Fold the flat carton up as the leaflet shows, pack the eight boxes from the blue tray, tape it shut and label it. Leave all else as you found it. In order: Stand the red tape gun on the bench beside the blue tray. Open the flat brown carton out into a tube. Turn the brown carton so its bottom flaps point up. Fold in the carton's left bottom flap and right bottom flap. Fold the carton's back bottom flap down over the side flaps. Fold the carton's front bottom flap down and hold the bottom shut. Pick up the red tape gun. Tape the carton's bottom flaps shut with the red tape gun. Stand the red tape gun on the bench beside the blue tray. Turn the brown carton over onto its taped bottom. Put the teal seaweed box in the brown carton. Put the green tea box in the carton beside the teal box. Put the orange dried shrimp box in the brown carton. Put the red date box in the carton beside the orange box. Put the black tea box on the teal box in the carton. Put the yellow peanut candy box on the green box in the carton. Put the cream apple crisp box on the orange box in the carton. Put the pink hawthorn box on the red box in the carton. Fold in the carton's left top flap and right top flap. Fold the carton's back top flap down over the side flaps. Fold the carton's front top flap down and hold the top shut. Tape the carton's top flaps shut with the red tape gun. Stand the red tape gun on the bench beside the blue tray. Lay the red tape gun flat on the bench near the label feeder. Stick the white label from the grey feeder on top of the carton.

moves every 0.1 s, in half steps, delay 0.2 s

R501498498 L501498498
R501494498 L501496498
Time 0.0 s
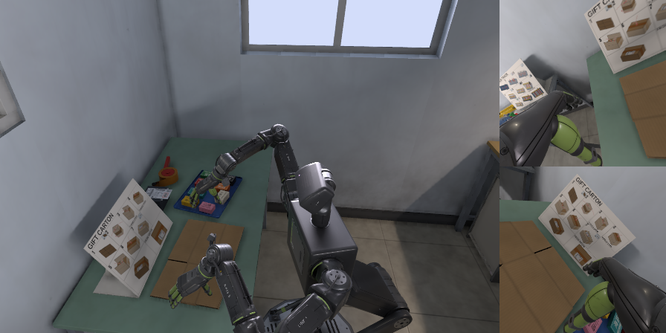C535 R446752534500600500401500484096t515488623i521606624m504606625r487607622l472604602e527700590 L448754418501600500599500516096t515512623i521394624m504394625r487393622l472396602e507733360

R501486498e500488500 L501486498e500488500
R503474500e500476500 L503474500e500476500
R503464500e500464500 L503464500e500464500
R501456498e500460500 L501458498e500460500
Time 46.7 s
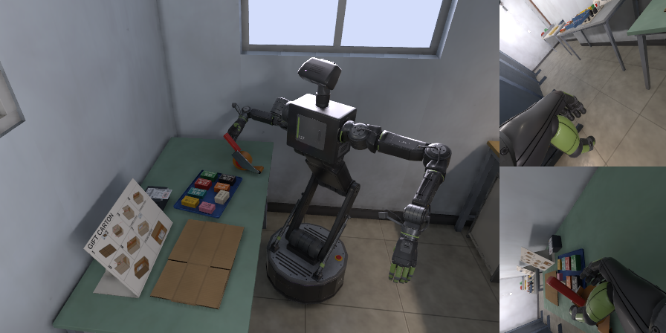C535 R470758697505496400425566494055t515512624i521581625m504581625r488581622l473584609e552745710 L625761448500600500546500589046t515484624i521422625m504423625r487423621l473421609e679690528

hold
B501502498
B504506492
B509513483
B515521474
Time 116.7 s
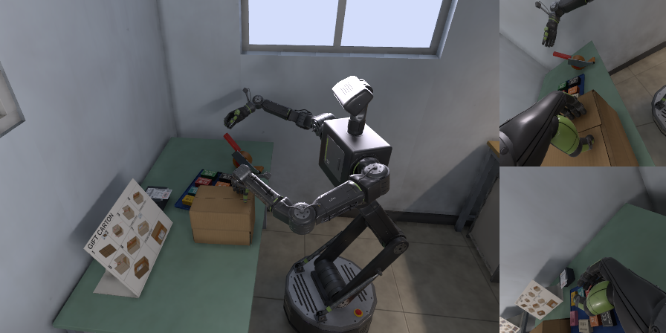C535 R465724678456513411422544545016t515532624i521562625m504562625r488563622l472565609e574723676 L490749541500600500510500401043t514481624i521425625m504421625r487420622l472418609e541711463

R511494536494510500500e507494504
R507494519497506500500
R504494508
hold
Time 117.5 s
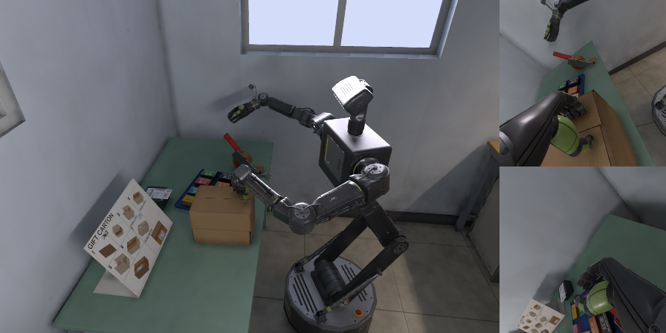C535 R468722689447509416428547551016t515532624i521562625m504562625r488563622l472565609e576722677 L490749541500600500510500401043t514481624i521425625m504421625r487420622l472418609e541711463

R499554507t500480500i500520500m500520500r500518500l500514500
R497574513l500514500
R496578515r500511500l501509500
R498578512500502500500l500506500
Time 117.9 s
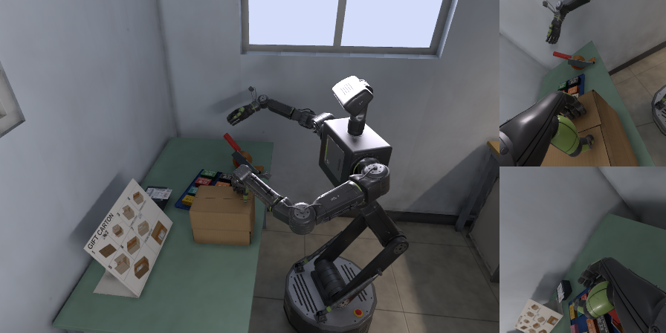C535 R468730690447509416428547551044t515518625i521577625m504577626r487576622l472577610e574725675 L490749541500600500510500401043t514481624i521424625m504421625r487420622l472418609e541711463

R500578503
R503578490
R507574477e501532483
R508554478
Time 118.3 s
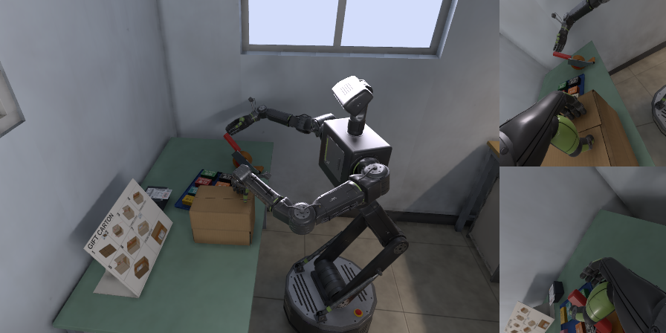C535 R467748692446508416428547551056t515511624i521582625m504582625r487583622l472584610e571732671 L490749541500600500510500401043t514481624i521424625m504421625r487420622l472418609e541711463

R505522488
hold
hold
hold
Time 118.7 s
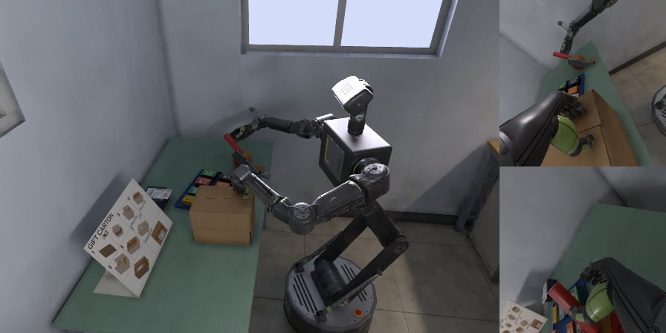C535 R468758689446508416428547551056t515511624i521582625m504582625r487583622l472584610e572735670 L490749541500600500510500401043t514481624i521424625m504421625r487420622l472418609e541711463

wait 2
R503496500
hold
R501496498
hold
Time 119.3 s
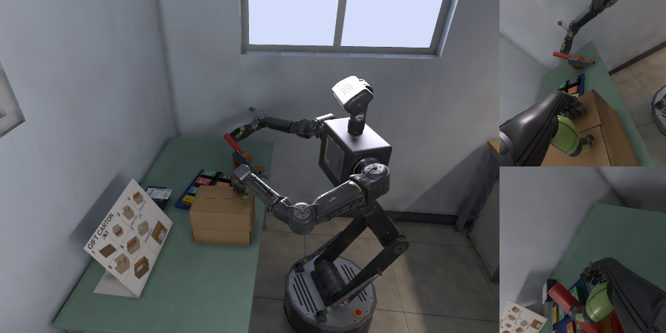C535 R468758689446509416428547551056t515511624i521582625m504582625r487583622l472584610e572735670 L490749541500600500510500401043t514481624i521424625m504421625r487420622l472418609e541711463

hold
R492496475
R485496453500502500500
R483498446
R485498450
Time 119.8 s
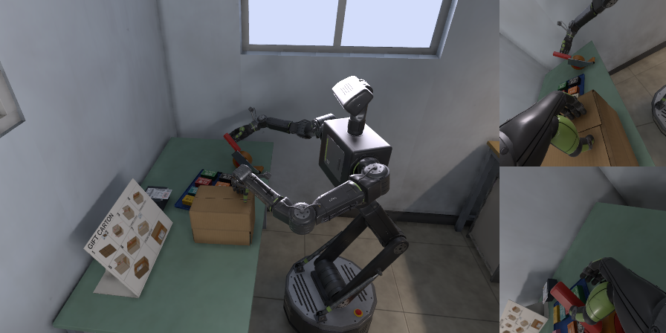C535 R466757684446509416428547551056t515511624i521582625m504582625r487583622l472584610e574737669 L490749541500600500510500401043t514481624i521424625m504421625r487420622l472418609e541711463

R485498456
R485498459
R485498459
R487498460
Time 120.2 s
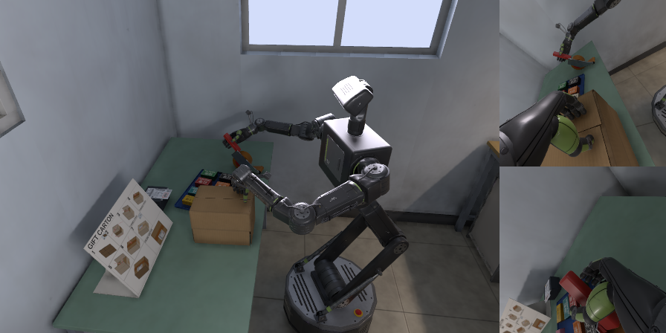C535 R462757675445509417428547552056t515511624i521582625m504582625r487583622l472584610e575739668 L490749541500600500510500401043t514481624i521424625m504421625r487420622l472418609e541711463

R492496475
hold
hold
hold
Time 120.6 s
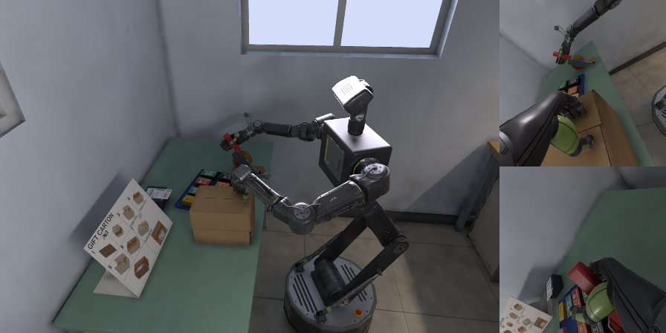C535 R460757670445509417429547552056t515511624i521582625m504582625r487583622l472584610e575739668 L490749541500600500510500401043t514481624i521424625m504421625r487420622l472418609e541711463

Ri500487500m500487500r500486500l499490501
Ri502491502m499488501r498486500l499482501
Ri501481497m500482495r499482496l499482501
Ri501481495m501482493r501482494l502483499
Ri500481495m501483492r502483493l504484497
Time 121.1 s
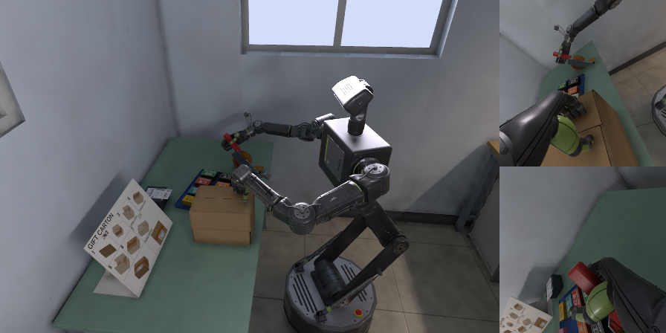C535 R460757670445509417428547552044t515511624i522571626m503569625r486569621l471569611e575739668 L490749541500600500510500401043t514481624i521424625m504421625r487420622l472418609e541711463

Ri499483493m501484491r502484492l505485496
Ri498484491m501485490r502485491l505486494
Ri497484490m501486489r502486490l506486493
Ri498486490m501487488r502487489l505487492
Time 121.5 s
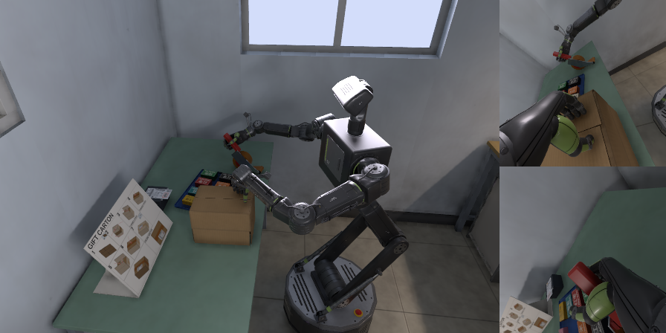C535 R460757670445509417428547552021t515511624i521546617m505548613r489547611l476550607e575739668 L490749541500600500510500401043t514481624i521424625m504421625r487420622l472418609e541711463

Ri499486488m500488487r502488488l505488491
Ri500487487m500490486r501489487l505489490
Ri501493491m500491486r501491487l505491491
Ri500500496m500495488r501492486l504494492
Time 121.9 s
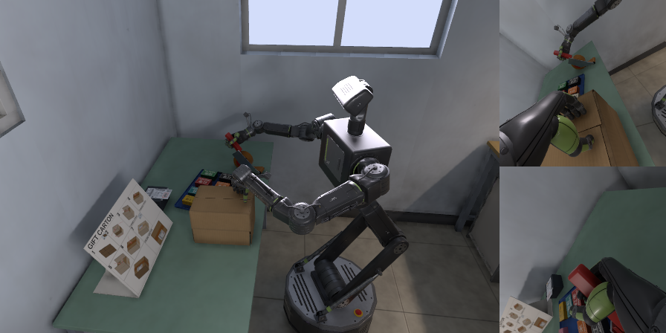C535 R460757670446509417428547552004t515511624i519529603m505532598r491531597l481534596e575739668 L490749541500600500510500401043t514481624i521424625m504421625r487420622l472418609e541711463

Ri499504499m500498491r501495488l503497493
Ri499503498m500500493r500497490l503498494
Ri499502497m500501494r500499492l503498494
Ri500500495m500501494r500500493l502499495
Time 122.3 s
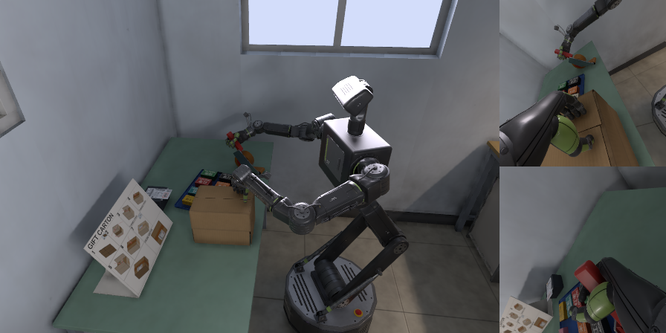C535 R460757670445509417428547552002t515511624i519529598m506528584r492524583l482527586e575739668 L490749541500600500510500401043t514481624i521424625m504421625r487420622l472418609e541711463

Ri500500495m500502494r500501494l502501496
Ri500500495m500502495r499502495l502501496
Rt499492500i500500495m500503495r499502495l503501496
Rt501507500i500500495m500503495r499502495l502501495
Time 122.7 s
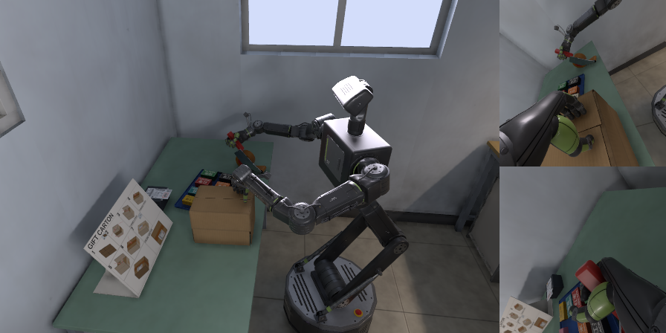C535 R460757670445509417429547552003t515511624i519529592m506529577r492525576l482526580e575739668 L490749541500600500510500401043t514481624i521424625m504421625r487420622l472418609e541711463

Rt503524500i500501495m500503495r500502494l502501495
Rt504538496i500501494m500502494r499502494l502501495
Rt506541489i500501495m500502494r499501493l502501495
Rt505541480i500500494m500502494l502501495
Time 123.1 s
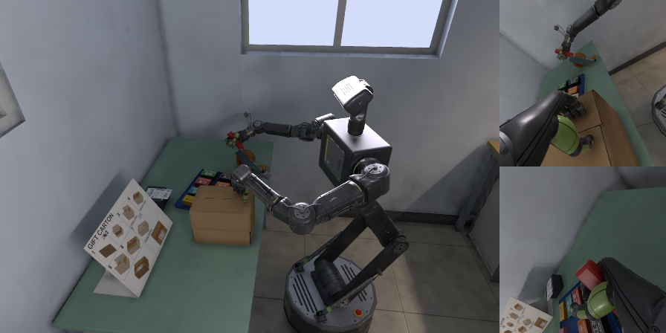C535 R460757670445509417429547552000t517528625i519531585m506532575r492527574l482527575e575739668 L490749541500600500510500401043t514481624i521424625m504421625r487420622l472418609e541711463

Rt502540475i500499493l502501495
Rt503536471i500498491l502501494
Rt505531469i500498491m500500494
Rt506528469i500498491l503501494
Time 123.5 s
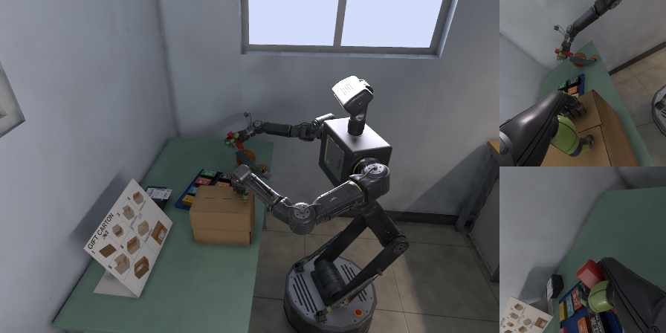C535 R460757670445508417429547552000t518553612i520537580m505533575r491527573l481528573e575739668 L490749541500600500510500401043t514481624i521424625m504421625r487420622l472418609e541711463

R501500498502500501500t505525472i500499491l503500492
hold
Rt505522476i500498489
R503498497t505522475
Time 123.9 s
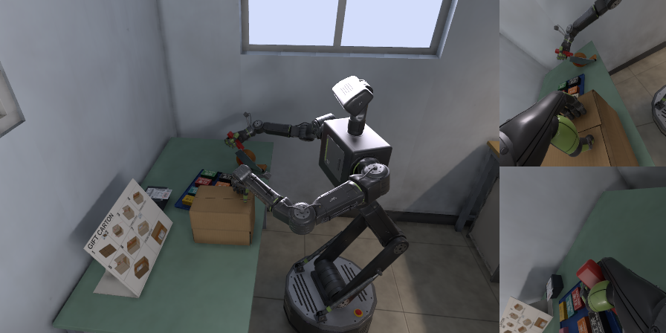C535 R460757670445509417429547552000t518560602i520538576m505533575r491527573l481528572e575739668 L490749541500600500510500401043t514481624i521424625m504421625r487420622l472418609e541711463

R503484497t505521474
R500466497t504521473
R500450497t504521473e506474518
R501444498t505521473
R494434516502500501500
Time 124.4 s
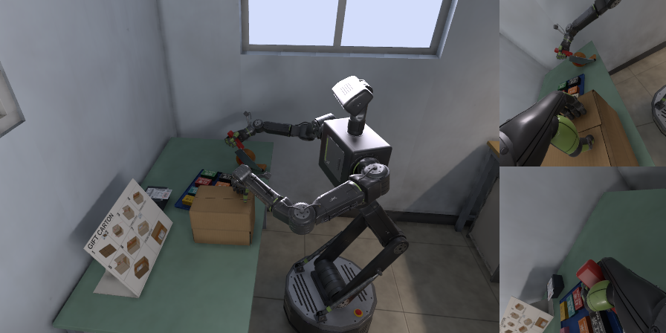C535 R460753670445508417428547552000t517560601i520538575m505533574r491527573l481528572e576737670 L490749541500600500510500401043t514481624i521425625m504421625r487420622l472418609e541711463

R482424540503498503500
R470412548503498503500
R463406537502498504500
R460406516503498505500
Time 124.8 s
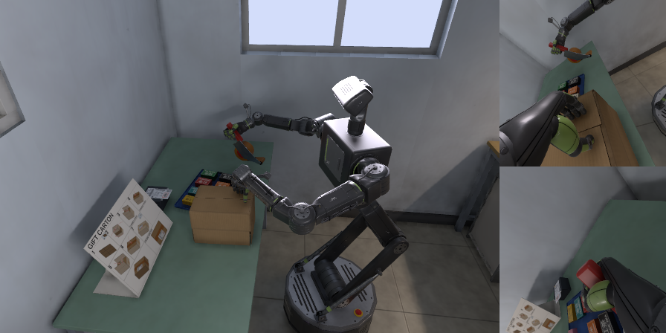C535 R457739675446507416427544552000t517561600i520538575m505533574r491527573l481528572e571729673 L490749541500600500510500401043t514481624i521425625m504421625r487420622l472418609e541711463

R454406495505498504500
R451410477503498503500
R450414463503498505500
R449424449503498505500
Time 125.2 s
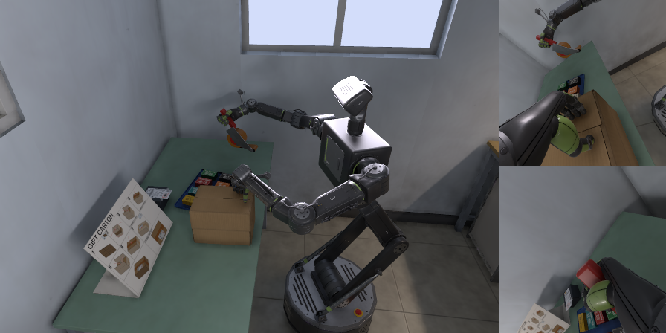C535 R447719678447506415423540551000t517561600i520538575m505533574r491527573l481528572e560718674 L490749541500600500510500401043t515481624i521425625m504421625r487420622l472418609e541711463

R450428439503498505500
R453436429500500506500
R454442421500500506500
R455448417503498505500
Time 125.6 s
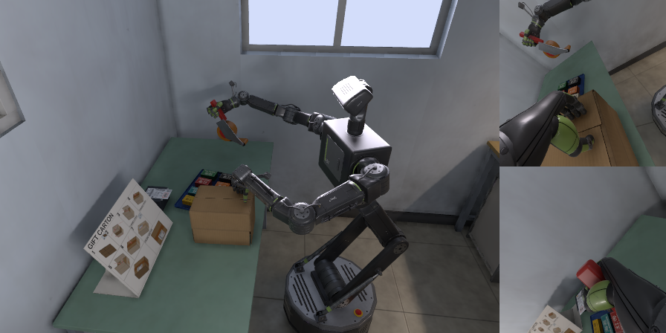C535 R435704667448505414420534550000t517561600i520538575m505533574r491527572l481528572e550714671 L490749541500600500510500401043t515481624i521425625m504421625r487420622l472418609e541711463

R456450416503498505500
R459456413503498505500
R461460410502498507500e453494466
R461464407502498507500e456494462
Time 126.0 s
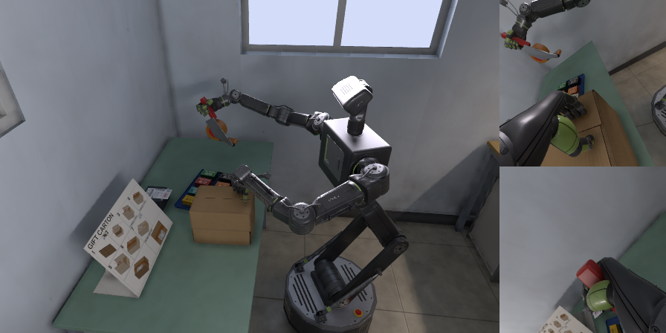C535 R425694649450503414418530549000t517561600i520538575m505533574r491527572l481528572e539714665 L490749541500600500510500401043t515481624i521425625m504421625r487420622l472418609e541711463

R462466405503498505500
R464472404503498505500
R467476403503498505500
R468482402503498505500
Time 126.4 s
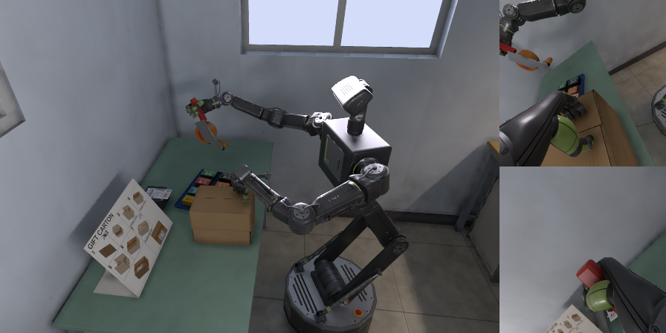C535 R415687629451502413416524548000t517561600i520538575m505533574r491527572l481528572e528713656 L490749541500600500510500401043t515481624i521425625m504421625r487420622l472418609e541710463

R468482402502498507500
R469488400502498507500
R473490399503498505500
R475494400502498504500
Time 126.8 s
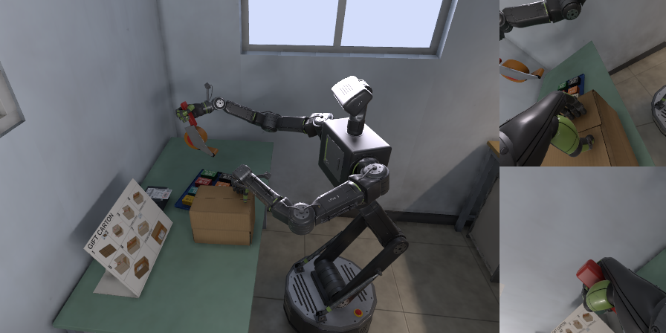C535 R407684608453500412413518546000t517561600i520538575m505533574r491527572l481528572e519713644 L490749541500600500510500401043t515481624i521425625m504421625r487420622l472418609e541710463

R476498398503498505500e472494437
R477504397503498505500e473492435
R480508397503498505500e476494432
R485514398503498505500e481500429
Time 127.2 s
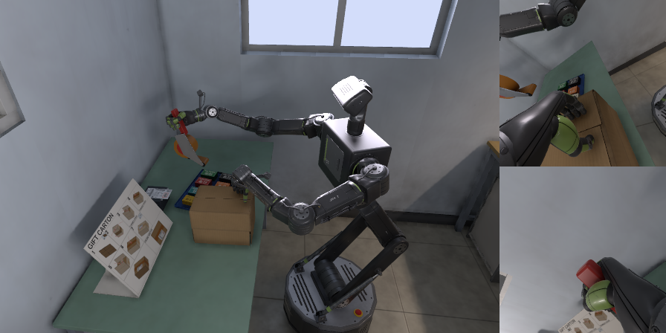C535 R400684586454499411412513545000t517561600i520538575m505533574r491527572l481528572e512712631 L490749541500600500510500401043t515481624i521424625m504421625r487420622l472418609e541710463

R486518399502498507500e484498426
R490524400502498507500e487498429
R495532401503498505500e491500430
R499540405503498505500e494502430
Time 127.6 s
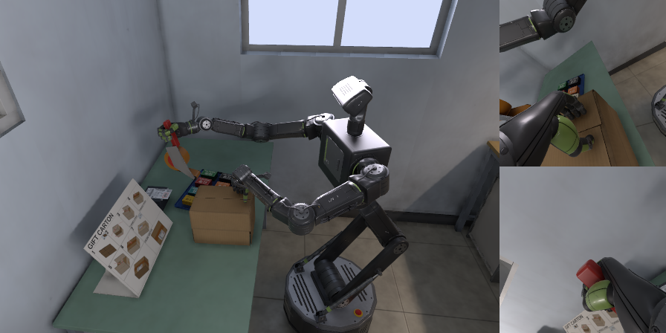C535 R396688564456497410410507543000t517561600i520537575m505533574r491527572l481528572e508712615 L490749541500600500510500401043t515481624i521424625m504421625r487420622l472418609e541710463

R501542409503500505500e500502429
R506544421503500505500
R511542438502498504500
R510538451503498503500
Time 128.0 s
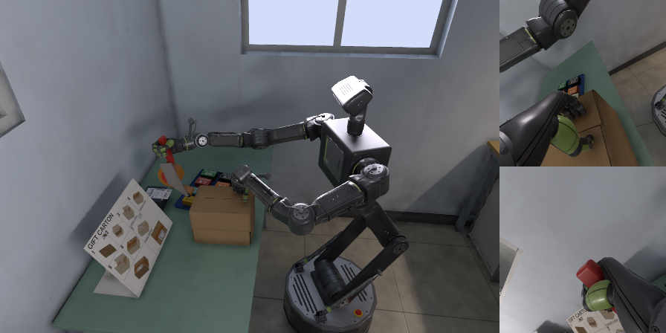C535 R395697544458497409409502542000t517561600i520537575m505533574r491527572l481528572e508714601 L490749541500600500510500401043t515481624i521424625m504421625r487420622l472418609e541710463

R510528464504500501500e504504464
R507512482e502502476
Re501498490
hold
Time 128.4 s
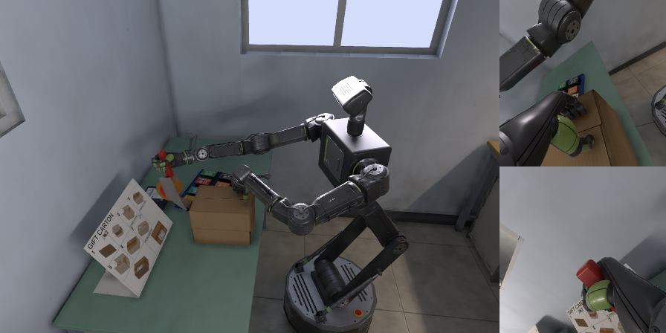C535 R396705534459497409409499541000t517561600i520537575m505533574r491527572l481528572e508715595 L490749541500600501510501401043t515481624i521424625m504421625r487420622l472418609e541710463

hold
R513494498501498498500
R521492494501496498500e501512514
R524492494503496497500e504516514
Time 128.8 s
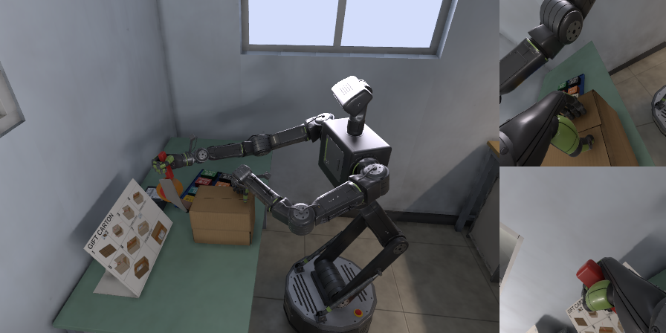C535 R396706534459497409409499541000t517561600i520537575m505533574r491527572l481528572e509716596 L490749541500600500510500401043t514481624i521424625m504421625r487420622l472418609e541710463

R525494495504498495500e506522508
R529490496504498495500e510530506
R536490494505496494500e513534506
R543490492505494491500
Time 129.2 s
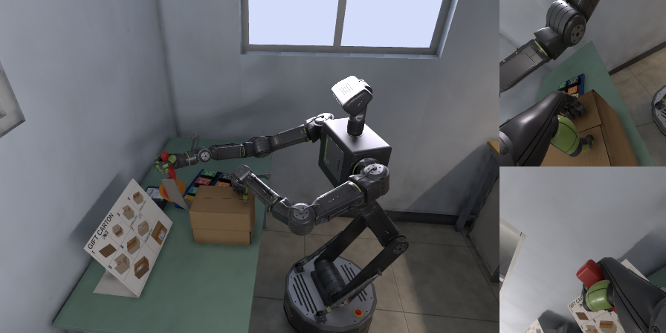C535 R400705533461498408408501539000t517561600i520537574m505533574r491527572l481528572e510722598 L490749541500600501510501401043t515481624i521424625m504421625r487420622l472418609e541710463

R543490492503494490500
R535492493503496490500
R520496496
hold
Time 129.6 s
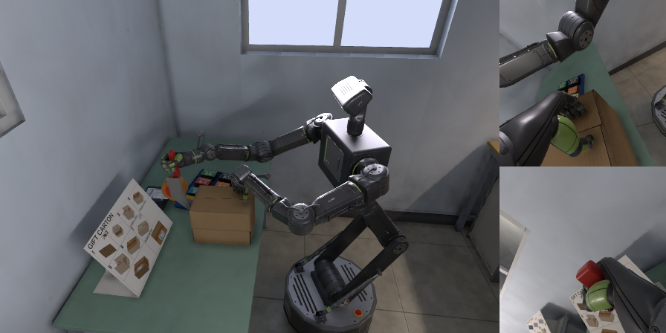C535 R408703531464501407407501536000t517561599i520537574m505533574r491528573l480529572e513729601 L490749541500600500510500401043t515481624i521424625m504421625r487420622l472418609e541710463

Rt506521473
Rt506521472
R508498496499500492500
R517494496501500496500t507520472
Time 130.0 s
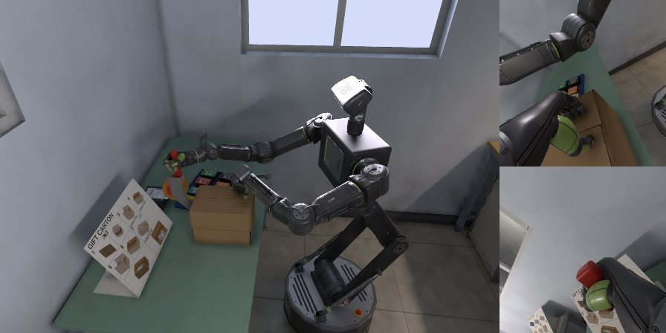C535 R410703531465501406406501535000t517561599i520537574m505533574r491528573l480529572e513729601 L490749541500600500510500401043t515481624i521424625m504421625r487420622l472418609e541710463

R517484496503500497500
R510470498501500496500
R506460500
R504458498
